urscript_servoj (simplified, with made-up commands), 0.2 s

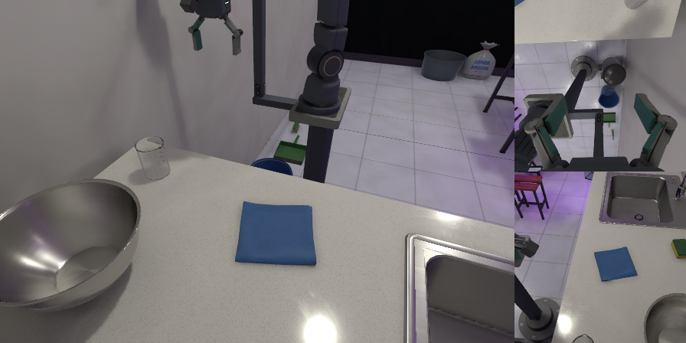R joints 49 -3 -1 105 0 77 -50, 307 -237 1188, 0 0 -100, 0 -100 0, 96. Camera 964 140 1413, -72 -30 -63, -38 93 -1
servoj([0.8578, -0.0497, -0.0179, 1.8386, -0.0010, 1.3526, -0.8754])
rq_move(0)

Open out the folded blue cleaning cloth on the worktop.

sync()
